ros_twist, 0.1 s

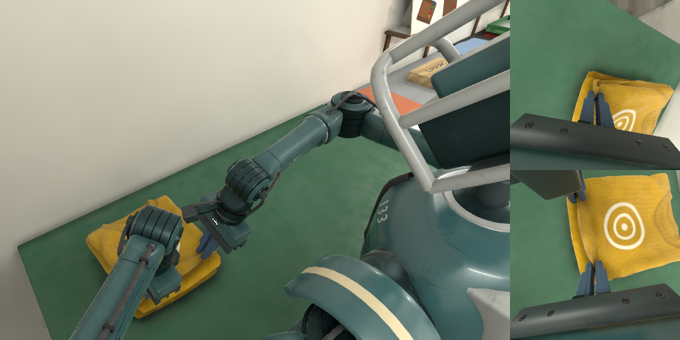R 397 200 72, 29 35 -89, 95 2 31, 5. L 391 330 71, 31 12 -94, 95 2 31, 6. Base. Camera -24 410 638, 61 -50 -62, -65 -76 -1

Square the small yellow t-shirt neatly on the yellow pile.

right_twist: {linear: {x: -0.016, y: -0.005, z: 0.005}, angular: {x: 0.01, y: -0.18, z: -0.01}}
right_gripper: {position: 0.004}
left_twist: {linear: {x: -0.013, y: -0.002, z: -0.003}, angular: {x: -0.03, y: -0.14, z: -0.13}}
left_gripper: {position: 0.005}
cmd_vel: {linear: {x: 0.000, y: 0.000}, angular: {z: 0.00}}
